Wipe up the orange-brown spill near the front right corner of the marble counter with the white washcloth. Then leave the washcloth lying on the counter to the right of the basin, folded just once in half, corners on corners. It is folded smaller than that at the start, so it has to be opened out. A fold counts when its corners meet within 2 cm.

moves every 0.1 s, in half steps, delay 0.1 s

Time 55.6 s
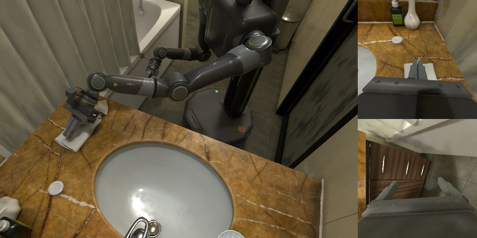C555 R454743479456557431493575566110e545728543 L412668345457556429414500552002e504659400

L560494473500466498500
L560512473500466498500
L558528474500468500500
L553538478502470500500
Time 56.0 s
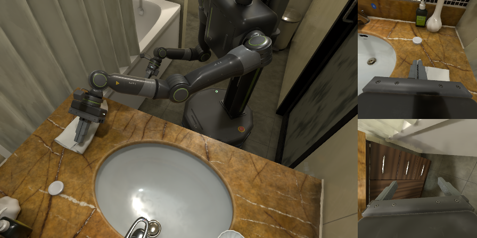C555 R454743479456557431493575566110e545728543 L424670339476557421404500529002e505662399

L542540484502478500500
L529534489500486500529
L517520495500492500500
L511506498
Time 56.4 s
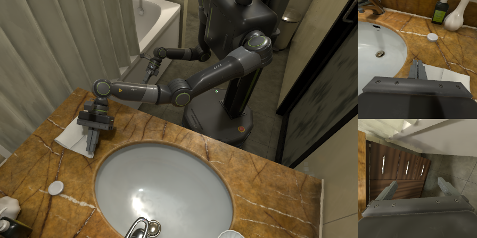C555 R454743479456557431493575566110e545728543 L431678336486558419402500517002e507666399

L506500499
L506498499
L513482496
L521466496500500500488
